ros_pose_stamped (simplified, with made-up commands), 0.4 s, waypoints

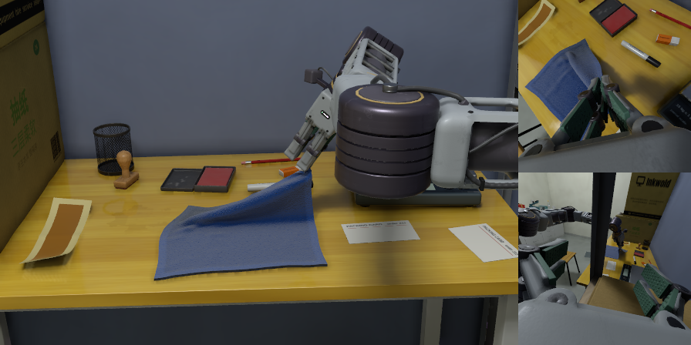R 515 20 365, -24 96 -17, 96 21 -17, 112. L 520 668 139, 31 48 -82, 86 -52 2, 2. Camera -630 744 580, 92 0 -38, -1 -100 -3
right_pose: {position: {x: 0.5151, y: 0.0204, z: 0.3648}, orientation: {x: -0.521, y: -0.559, z: -0.350, w: 0.542}}
right_gripper: {position: 0.1119}
left_pose: {position: {x: 0.5195, y: 0.6684, z: 0.1395}, orientation: {x: -0.831, y: -0.471, z: -0.262, w: 0.137}}
left_gripper: {position: 0.0022}

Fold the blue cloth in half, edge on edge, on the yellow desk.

right_pose: {position: {x: 0.5145, y: 0.0210, z: 0.3651}, orientation: {x: -0.520, y: -0.560, z: -0.350, w: 0.542}}
left_pose: {position: {x: 0.4389, y: 0.6547, z: 0.1295}, orientation: {x: -0.786, y: -0.551, z: -0.235, w: 0.157}}
left_gripper: {position: 0.0001}
